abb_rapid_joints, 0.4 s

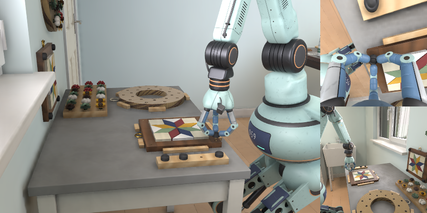R joints -25 11 135 -12 25 86, 274 138 39, -1 -1 -100, 63 -77 0, 18, tips 0 -18 132, 14 8 132, -14 8 132. Torso joints 167. Base. Camera 698 997 443, -26 -91 -32, -96 27 1
MoveAbsJ [-25.0,10.6,135.3,-11.7,25.1,86.1], vmax, fine, tool0;
g_MoveTo 18.2;
Set_thumb [0.0,-18.0,132.2];
Set_index [14.2,8.4,131.9];
Set_middle [-14.5,8.4,131.8];
Set_torso [167.3];
Set_base [0.0,0.0,0.0];

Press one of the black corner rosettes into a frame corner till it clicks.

MoveAbsJ [-24.9,12.3,135.5,-12.6,23.1,86.9], vmax, fine, tool0;
g_MoveTo 3.2;
Set_thumb [0.0,-14.1,129.5];
Set_index [10.3,5.4,129.4];
Set_middle [-10.3,6.2,129.4];
Set_base [0.1,0.0,0.0];
